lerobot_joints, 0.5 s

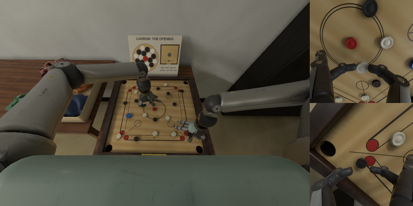R joints 88 51 -123 134 -64 -25 113, 312 -229 25, 0 1 -100, 58 81 0, 36, tips 0 -28 129, 23 103 129, 0 26 130, -23 101 131. L joints 80 18 -101 87 -73 -10 97, 527 50 34, 4 -5 -100, -49 87 -6, 24, tips 0 23 129, 23 -89 140, 0 -18 129, -23 -89 140. Torso joints 714. Base. Head 0 57. Camera 125 -2 677, 54 0 -84, 0 -100 0
{"right_j1.pos": 87.9, "right_j2.pos": 50.9, "right_j3.pos": -123.0, "right_j4.pos": 134.1, "right_j5.pos": -64.3, "right_j6.pos": -24.5, "right_j7.pos": 113.4, "right_grip.pos": 29, "right_thumb_x.pos": 0.0, "right_thumb_y.pos": -28.3, "right_thumb_z.pos": 129.0, "right_index_x.pos": 23.0, "right_index_y.pos": 102.5, "right_index_z.pos": 129.3, "right_middle_x.pos": 0.0, "right_middle_y.pos": 25.9, "right_middle_z.pos": 130.3, "right_ring_x.pos": -23.0, "right_ring_y.pos": 100.6, "right_ring_z.pos": 131.1, "left_j1.pos": 80.4, "left_j2.pos": 18.3, "left_j3.pos": -100.5, "left_j4.pos": 86.8, "left_j5.pos": -72.5, "left_j6.pos": -9.6, "left_j7.pos": 97.0, "left_grip.pos": 19, "left_thumb_x.pos": 0.0, "left_thumb_y.pos": 23.2, "left_thumb_z.pos": 128.8, "left_index_x.pos": 23.0, "left_index_y.pos": -89.0, "left_index_z.pos": 140.1, "left_middle_x.pos": 0.0, "left_middle_y.pos": -18.3, "left_middle_z.pos": 129.4, "left_ring_x.pos": -23.0, "left_ring_y.pos": -89.3, "left_ring_z.pos": 139.9, "t1.pos": 714.3, "forward.pos": 0.0, "left.pos": 0.0, "turn_left.pos": 0.0, "pan.pos": 0.0, "tilt.pos": 57.0}

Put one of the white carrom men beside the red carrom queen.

{"right_j1.pos": 87.8, "right_j2.pos": 50.8, "right_j3.pos": -123.0, "right_j4.pos": 134.0, "right_j5.pos": -64.1, "right_j6.pos": -24.6, "right_j7.pos": 113.2, "right_grip.pos": 29, "right_thumb_x.pos": 0.0, "right_thumb_y.pos": -28.7, "right_thumb_z.pos": 129.1, "right_index_x.pos": 23.0, "right_index_y.pos": 102.2, "right_index_z.pos": 129.6, "right_middle_x.pos": 0.0, "right_middle_y.pos": 25.7, "right_middle_z.pos": 130.2, "right_ring_x.pos": -23.0, "right_ring_y.pos": 102.8, "right_ring_z.pos": 128.9, "left_j1.pos": 78.6, "left_j2.pos": 17.2, "left_j3.pos": -100.2, "left_j4.pos": 87.4, "left_j5.pos": -72.1, "left_j6.pos": -11.7, "left_j7.pos": 103.1, "left_grip.pos": 7, "left_thumb_x.pos": 0.0, "left_thumb_y.pos": 18.1, "left_thumb_z.pos": 126.4, "left_index_x.pos": 23.0, "left_index_y.pos": -88.8, "left_index_z.pos": 140.3, "left_middle_x.pos": 0.0, "left_middle_y.pos": -12.7, "left_middle_z.pos": 127.0, "left_ring_x.pos": -23.0, "left_ring_y.pos": -89.1, "left_ring_z.pos": 140.1, "t1.pos": 715.0, "forward.pos": 0.0, "left.pos": 0.1, "turn_left.pos": 0.0, "pan.pos": 0.0, "tilt.pos": 57.0}
